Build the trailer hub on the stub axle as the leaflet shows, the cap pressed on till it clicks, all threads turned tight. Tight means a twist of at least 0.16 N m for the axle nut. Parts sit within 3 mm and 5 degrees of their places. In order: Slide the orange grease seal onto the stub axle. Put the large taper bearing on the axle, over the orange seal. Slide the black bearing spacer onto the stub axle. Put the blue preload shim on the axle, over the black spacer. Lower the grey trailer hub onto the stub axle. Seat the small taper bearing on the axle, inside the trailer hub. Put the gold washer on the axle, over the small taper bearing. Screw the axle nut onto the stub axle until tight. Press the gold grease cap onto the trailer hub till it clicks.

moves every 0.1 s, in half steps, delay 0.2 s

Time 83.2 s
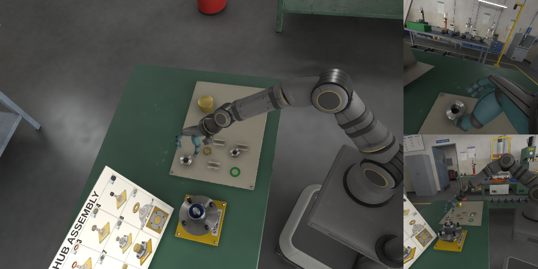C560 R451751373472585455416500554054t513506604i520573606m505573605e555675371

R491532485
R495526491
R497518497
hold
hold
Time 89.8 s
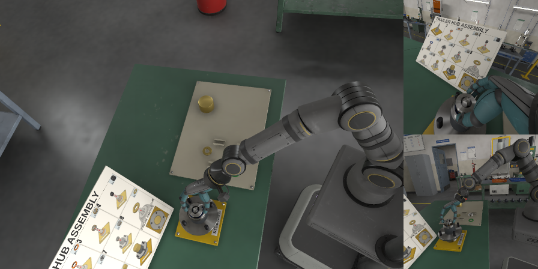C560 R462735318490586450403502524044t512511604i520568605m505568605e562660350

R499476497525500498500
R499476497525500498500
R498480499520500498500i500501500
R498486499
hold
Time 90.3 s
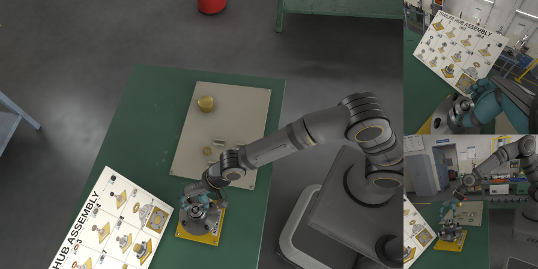C560 R462731318492593464403501524045t512511604i520568605m505568605e563658341

hold
hold
hold
R502500501507500499500t500506500i500494500m500494500
R500500500517500496500t500511500i500489500m500489500
R499500497527500494500t500512500i500488500m500488500
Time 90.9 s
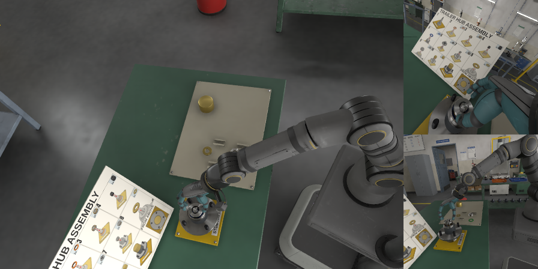C560 R461730318492594467403500524045t512511604i520568605m505568605e563657340

R499498497534500493500t500504500i500499500m500498500
R499498497536500492500i500499500m500498500
R499498497536500492500t501500500i500499500
R499498497529500493500t501505499i500496500m500496499
R498500499523500497500t500502500i500498500m500498500
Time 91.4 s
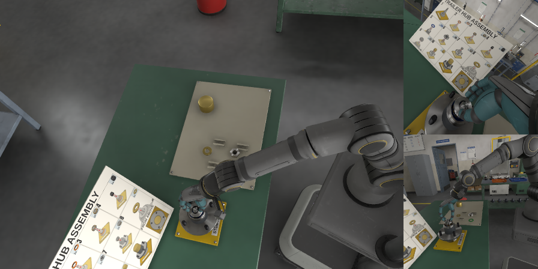C560 R461731318497599485403500524026t512520605i520559605m505558606e562658333

R500502500516500498500t500503500i500499500m500498500
R500506500512500498500t500507499i499497499m500496499
R502514501t500501500i500499500m500499500
R502524501m500501500
R501530503503500499500t500497501
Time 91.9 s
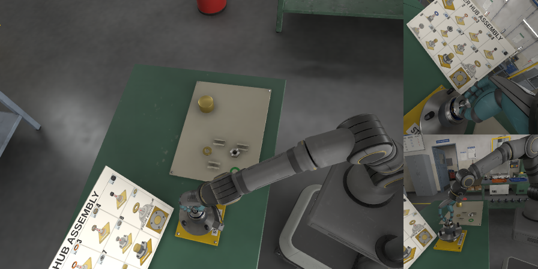C560 R461731318500600499403500524015t513526604i520555605m505553605e560659330

R501538503t500496501
R501544503501500498500m500502501
R500548504t499496501m500503502
R500546504t499495501
Ri500502501m500504502
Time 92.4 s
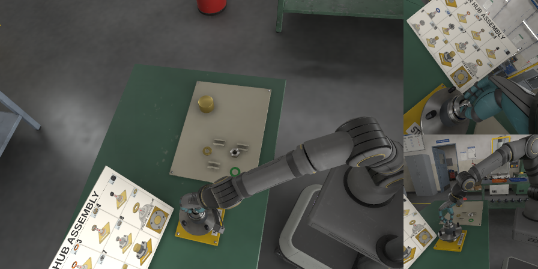C560 R461734317499600500403499524015t513526604i520554605m505553604e559660329

R501534503t499494501
Ri501502501
Rm501504502
Rt500493502i501503501
R501526503t499486502i501510501m501512502
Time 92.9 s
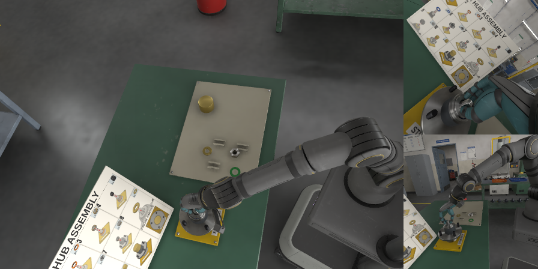C560 R461735318498600500403498524016t513525604i520554605m505554605e559660329

R501512503t499479501i500516500m500518501
R501496503t499477500i500518500m500520500
R502480501t499476500i500510500m500513500
R504466502t500480500i500499500m500499500
R502456501t500502500i500496500m500494500
R501464503t500510500i500496500m500494500
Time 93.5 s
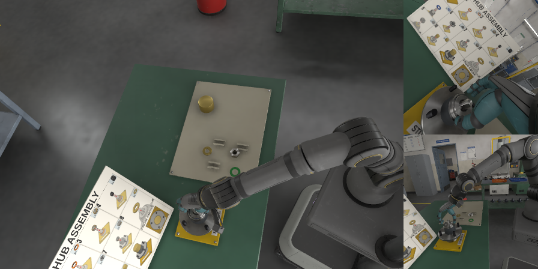C560 R461734317500600500403500524056t512502604i520570605m506572605e560660329

hold
Rt500506500
R501496503
hold
hold
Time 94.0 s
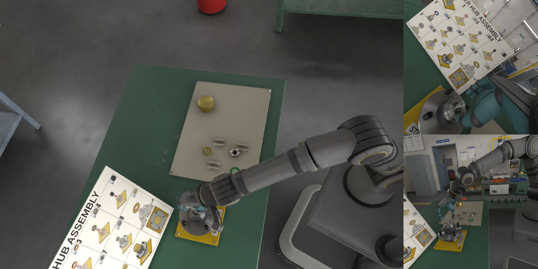C560 R461729318500600500403500524041t512512604i520566605m506566605e561659330

hold
Rt500498501i499503501m499496498
Rt500491501i497511501m499482489
Rt500483500i495518499m499473473
Rt500481498i494518497m500478466
Rt500485498i495512498m501489473
Rm501498484
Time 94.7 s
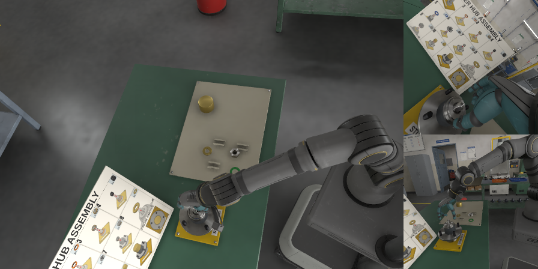C560 R461729318500600500403500524051t512497605i515583605m504540579e561659330

Rm500499493
Rm500499496
hold
Rm500500499
hold
hold
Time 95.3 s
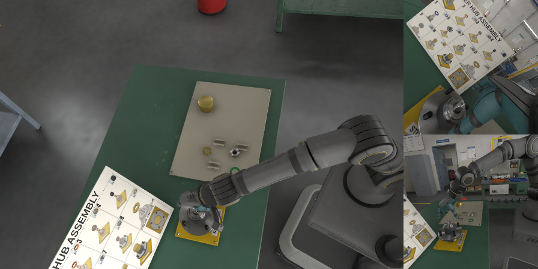C560 R461729318500600500403500524061t512489603i513589604m505537562e561659330

R501490518495498502500t500509501i500491500
R503484538488496502500t500512497i500485492
R506496572481494503500t500515491i500485488
R510516604475494502500t500512487i500489488
R512536625472492503500t501509490i500497494
R512546635470492505500t500504495i500497498
R512548640470490505500t500503498
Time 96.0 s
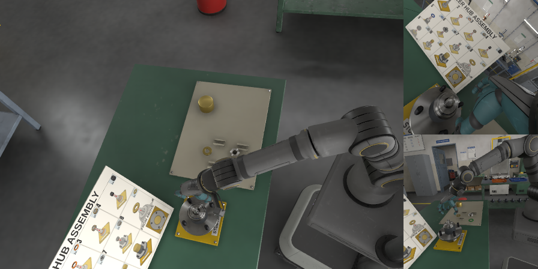C560 R462729328499600490402501520032t513508594i513569592m505537562e563657338

R511548642470490505500t500500501i501497499
R512546644469490506500t500501499i500499500
R512546644469492506500
R512546644469492506500i500501500
R513548643469490506500
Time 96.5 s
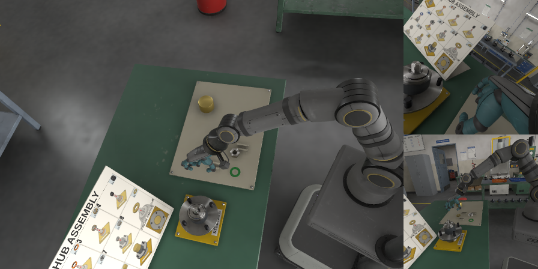C560 R465739354498595470401502514028t513511591i513566591m505537562e562662360

R513550634469490506500
R513554618472492505500
R508556579477494503500
R505556539484496502500
R502542510
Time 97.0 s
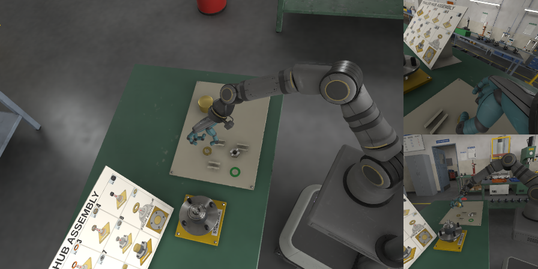C560 R467749379497587451400500507028t513512590i513567591m505537562e562678381

R503522499496498500500
R501508498
hold
hold
hold
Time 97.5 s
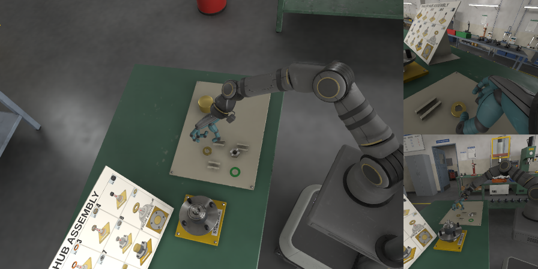C560 R468755382497584446400500505028t513512590i513567591m505537562e561683384

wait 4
R499514491
R500530480
R499540476
R499538476
R499532482
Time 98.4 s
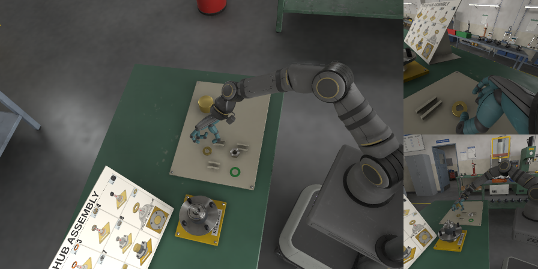C560 R467758380497584446400500505028t513512590i513567591m505537562e560684384

R499526487
R501518494
hold
hold
hold
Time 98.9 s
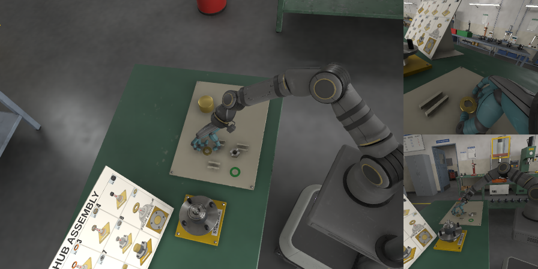C560 R467764377497584446400500505028t513512590i513567591m505537562e559686385

Rt500502500i500497500
R500500500t500504500i500495500
R500502500
R501504498t501504500i501495500
R501504498i501495500
R501504498t500502500
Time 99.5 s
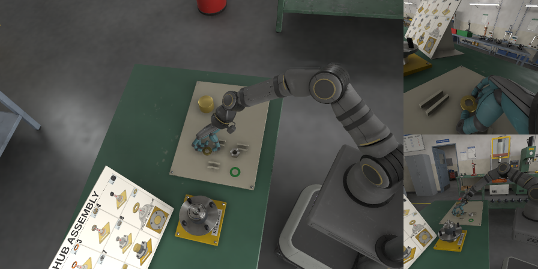C560 R467764377497584446400500505021t514515590i514562591m505537562e559686385

R499504497t500502500i500496500
Rt500503500i500500501
Rt499501500i500499500
R500502500t499503499i500497499m500500498
Rm500500497
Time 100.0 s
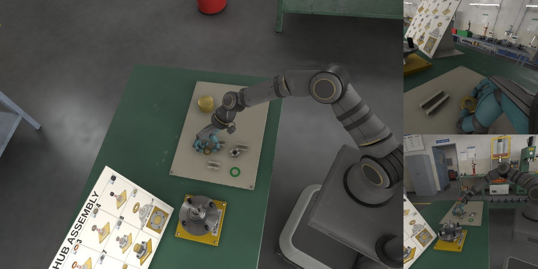C560 R467764377497584446400500505018t515517590i514559591m505537562e559686385

Rt499504499i500496499
Rt499503499m500500497
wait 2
R500492500m500500497
R500484500500502500500
R501464498500506500500
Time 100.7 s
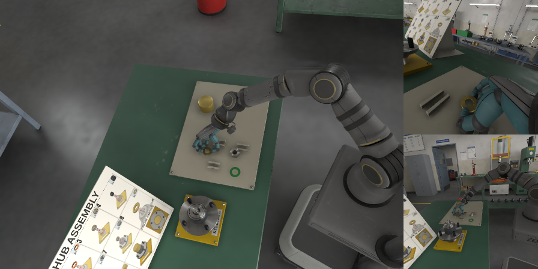C560 R467764377497584446400500505017t515518591i514559591m505537558e559686385

R501448492500514500500t499501499i501496499
R499436467500524500500
R495434435500532500500m500500501
R492436405500538500500
R493440388500542500500
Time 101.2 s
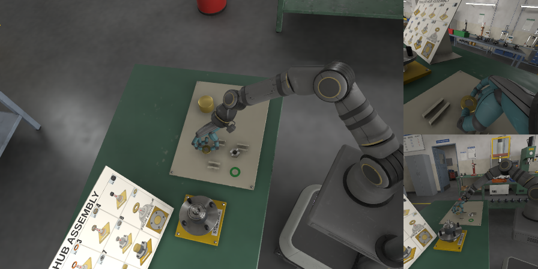C560 R467756374493584446401500514017t514518591i514559592m505537555e563677380

R493442379500544500500
R493444379500544500500
R493450393500540500500t500502499
R493456408500534500500i500496499
R494462421500530500500t500501499i500497499
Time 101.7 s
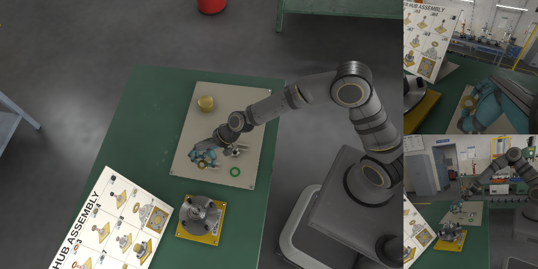C560 R464744352478584451409500541017t514518591i514559592m505537556e565662362

R495466430500526500500
R494466437500522500500m500500501
R495468441499520502500
R495470446499520502500
R497472446500520500500e514502400
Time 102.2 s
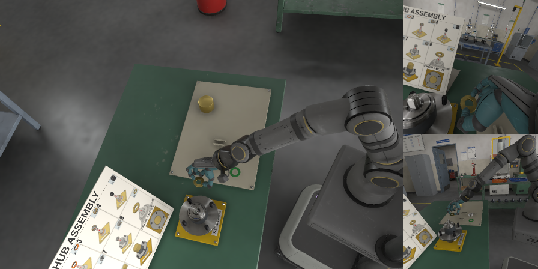C560 R463738337469584456419501558017t514518590i514559592m505537557e566656339

R495472439500522500500e517510390
R494470432502524501500e520518380
R492472427501526503500e522528377
R492482431501522503500
R496496444501518503500
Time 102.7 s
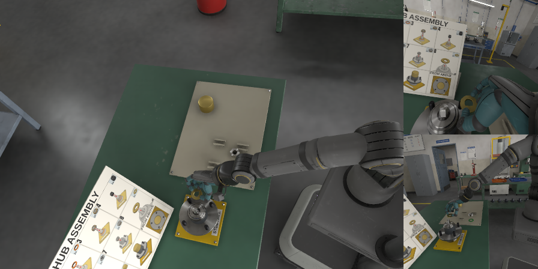C560 R462733326463584460428501569017t514518590i514559592m505537557e568658318

R497502466
hold
hold
hold
R499500502
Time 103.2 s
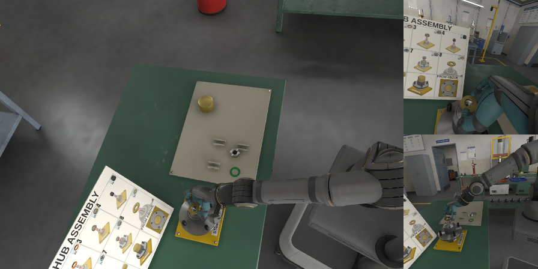C560 R461732317459584465435500576017t514518590i514559592m505537557e570662306

hold
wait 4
R502504505494496499500
R503506508489494500500
R505508509489494500500
R504510506491494501500
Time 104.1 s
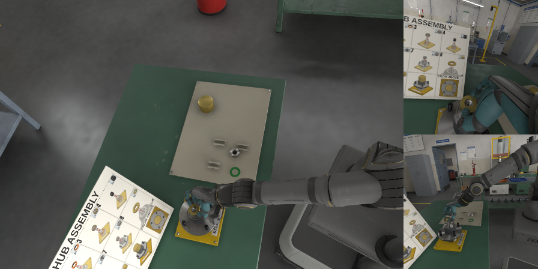C560 R461733317459583463434502575017t514518590i514559592m505537557e569661309

R503514503
R501520503
R501524503
R501526503
R499520502
